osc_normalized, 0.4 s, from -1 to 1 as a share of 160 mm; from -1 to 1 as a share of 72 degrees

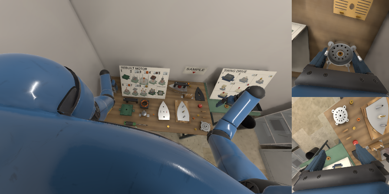R 567 -382 211, 0 0 -100, 0 100 0, 94. L 442 554 30, 0 1 -100, -36 93 1, 77. Base. Camera 88 27 903, 41 19 -89, 42 -91 0

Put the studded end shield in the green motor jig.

[0.000, 0.000, 0.000, 0.000, 0.000, 0.000, -1.00, -0.012, -0.025, 0.439, 0.001, -0.001, 0.014, -0.40, 0.000, 0.000, 0.000]
